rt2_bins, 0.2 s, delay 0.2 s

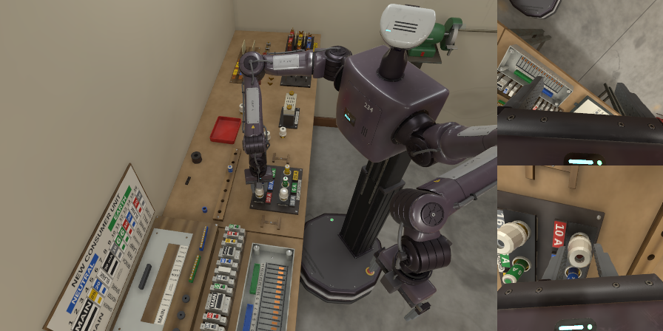R 428 -159 81, 0 0 -100, 94 -34 0, 41. L 403 481 470, 0 0 -100, 0 100 0, 110. Base. Camera 771 594 1249, -24 -59 -77, -90 43 -5

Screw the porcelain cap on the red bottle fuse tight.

0 128 128 128 128 128 128 252 128 128 128 128 128 128 0 128 128 128
